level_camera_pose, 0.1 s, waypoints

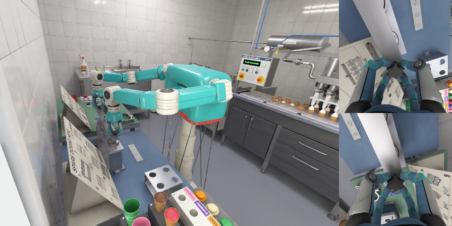R -458 465 1111, 0 100 -1, -85 0 52, 29, tips 0 -21 123, 22 0 123, 0 21 123, -21 0 123. L -249 467 778, 0 100 0, 56 0 83, 29, tips 0 21 123, 21 0 123, 0 -21 123, -22 0 123. Base. Camera 736, 3 39 92, 100 -8 0
R385616528500600499415500552029t500500500i500500500m500500500r500500500 L438617445500600500556500583029t500500500i500500500m500500500r500500500 B500500500

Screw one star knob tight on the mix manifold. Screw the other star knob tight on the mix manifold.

R386616528500600499468500595015t500517492i480500490m500477488r521500489 L438616444500600500596500529014t500485493i480500490m499521489r522500489
